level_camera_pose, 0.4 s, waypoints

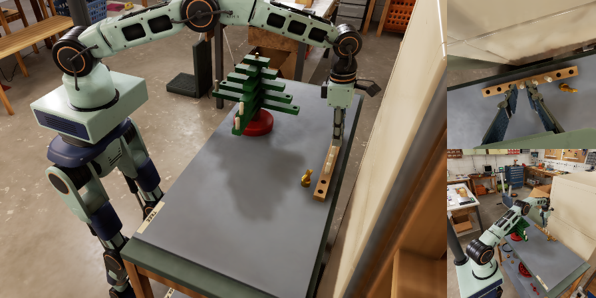R 326 599 769, 13 99 -6, -40 0 -91, 23. Base. Camera 707, -1 64 77, 100 1 0
R582650442513599494460500409023 B500500500

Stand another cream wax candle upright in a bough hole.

R582659442514599494460500409023
